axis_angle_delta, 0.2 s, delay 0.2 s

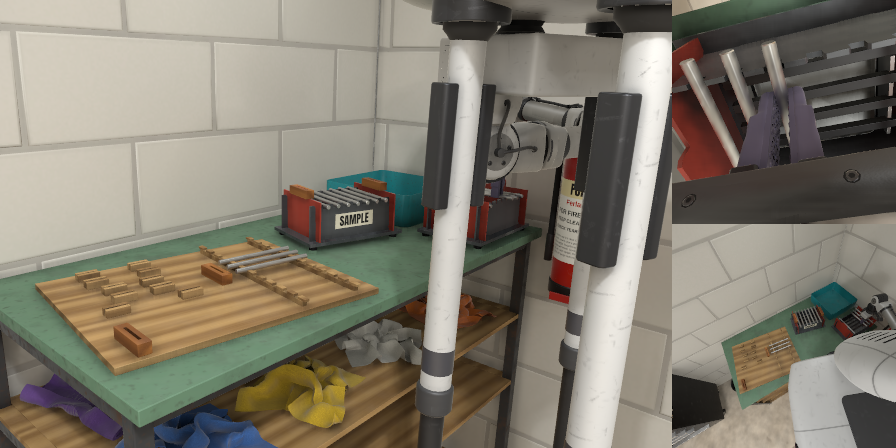R 584 -384 110, 0 0 -100, -35 94 0, 9. Base. Camera -523 687 413, 85 -46 -26, -47 -88 2

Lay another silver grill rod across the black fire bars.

position: 0.0 0.0 -0.4; rotation: 0.97 0.24 0.05 0.5; gripper: 2.4
base: 0.0 0.0 0.0
